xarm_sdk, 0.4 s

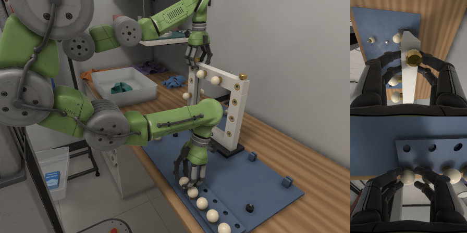R 355 -212 835, -29 0 -96, 0 -100 0, 25, tips 18 -21 147, 18 20 147, -18 20 146, -18 -20 147. L 630 119 1108, 6 0 -100, 100 5 6, 26, tips 19 23 145, 18 -19 143, -18 -19 143, -18 23 145. Base. Camera 40 -646 1391, 46 74 -50, 86 -52 2
right.set_servo_cartesian([355.0, -211.9, 835.0, 179.7, 17.1, -0.1])
right.set_gripper_position(169)
right.move_thumb(18.2, -20.7, 146.8)
right.move_index(18.4, 20.4, 146.9)
right.move_middle(-18.4, 20.4, 146.4)
right.move_ring(-18.4, -20.1, 146.8)
left.set_servo_cartesian([629.8, 118.9, 1108.1, 176.6, 0.3, 92.7])
left.set_gripper_position(178)
left.move_thumb(18.8, 23.1, 144.6)
left.move_index(18.4, -19.2, 142.9)
left.move_middle(-18.4, -19.3, 142.9)
left.move_ring(-18.4, 23.2, 144.6)
base.move(0.0, 0.0, 0.0)

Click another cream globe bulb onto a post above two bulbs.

right.set_servo_cartesian([356.2, -212.1, 833.4, 179.7, 17.0, -0.1])
right.set_gripper_position(106)
right.move_thumb(18.2, -15.7, 146.8)
right.move_index(18.4, 14.4, 146.9)
right.move_middle(-18.4, 12.4, 146.4)
right.move_ring(-18.4, -14.1, 146.9)
left.set_servo_cartesian([630.4, 118.5, 1094.9, 177.0, 0.3, 92.9])
left.set_gripper_position(80)
left.move_thumb(18.6, -16.6, 121.5)
left.move_index(18.4, 28.0, 110.4)
left.move_middle(-18.4, 27.5, 110.4)
left.move_ring(-18.4, -28.2, 109.2)
